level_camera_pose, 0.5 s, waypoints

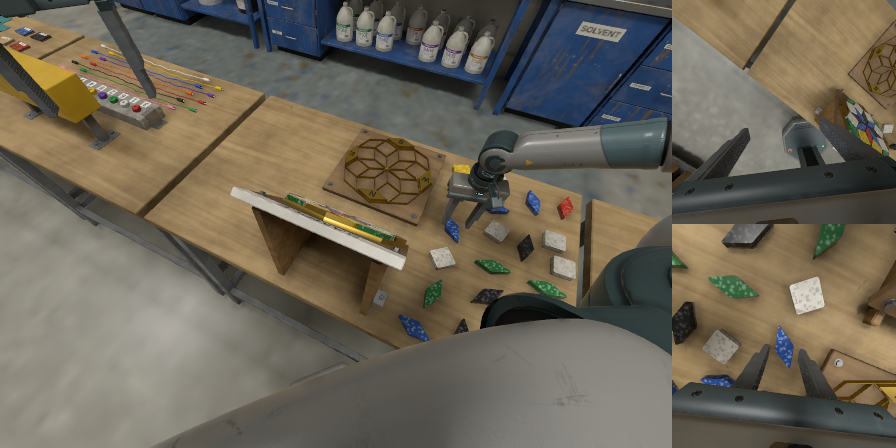R 342 685 452, 0 100 0, -98 0 22, 53. L -358 265 401, 0 100 0, 94 0 34, 128. Base. Head -20 57. Camera 734, 0 84 54, 100 0 0
R585671363500600500402500522053 L410566350500600500594500534128 B500500500 E500500

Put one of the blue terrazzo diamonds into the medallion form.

R585678363500600500402500521053
